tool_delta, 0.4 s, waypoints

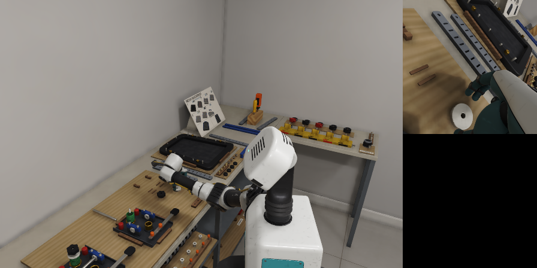R -115 930 1379, 1 100 0, 14 0 99, 56, tips 15 11 124, 24 82 125, 6 82 125, -10 40 66, -21 39 60. Base. Camera 1773, 1 42 91, 100 -2 0

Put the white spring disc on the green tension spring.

R500500503500500500498t500503500i500498500m500498500r500500500l500500500 B500500500
